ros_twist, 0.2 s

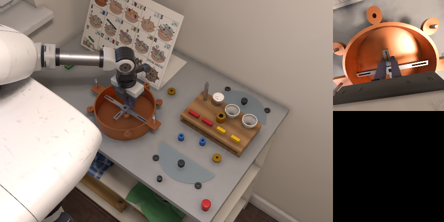R 624 115 866, 0 0 -100, -1 -100 0, 14. Base. Camera 10 -496 1949, 49 36 -80, 59 -80 1

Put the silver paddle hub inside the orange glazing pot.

twist: {linear: {x: 0.002, y: 0.000, z: -0.030}, angular: {x: 0.00, y: 0.00, z: 0.00}}
gripper: {position: 0.000}
cmd_vel: {linear: {x: 0.000, y: 0.000}, angular: {z: 0.00}}
